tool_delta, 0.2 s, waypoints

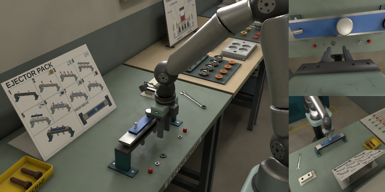R 75 701 966, 0 100 0, 52 0 85, 38. Camera 795, 1 50 86, 100 -1 0

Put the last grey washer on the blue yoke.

R490484533500500500500
